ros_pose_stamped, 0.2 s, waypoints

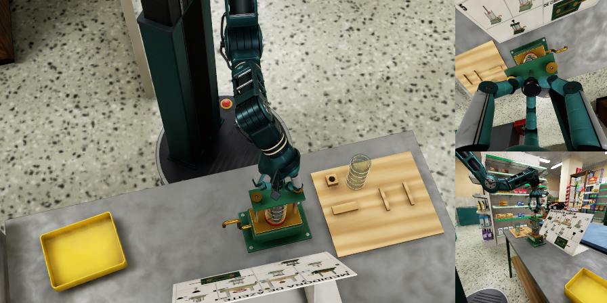R 373 -410 283, 0 0 -100, -98 21 0, 28, tips 0 -22 152, 20 11 152, -20 11 152. Base. Camera 599 -1050 1668, -23 42 -88, 90 42 -4
pose: {position: {x: 0.3725, y: -0.4095, z: 0.2826}, orientation: {x: 0.628, y: -0.778, z: -0.001, w: 0.000}}
gripper: {position: 0.0285}
thumb: {thumb_x: 0.0000, thumb_y: -0.0221, thumb_z: 0.1519}
index: {index_x: 0.0195, index_y: 0.0113, index_z: 0.1517}
middle: {middle_x: -0.0199, middle_y: 0.0115, middle_z: 0.1518}
base: {forward: 0.0000, left: 0.0000, turn_left: 0.000}

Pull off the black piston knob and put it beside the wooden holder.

pose: {position: {x: 0.3725, y: -0.4097, z: 0.2990}, orientation: {x: 0.629, y: -0.778, z: -0.001, w: 0.000}}
gripper: {position: 0.0134}
thumb: {thumb_x: 0.0000, thumb_y: -0.0082, thumb_z: 0.1459}
index: {index_x: 0.0016, index_y: 0.0013, index_z: 0.1427}
middle: {middle_x: -0.0021, middle_y: 0.0016, middle_z: 0.1428}
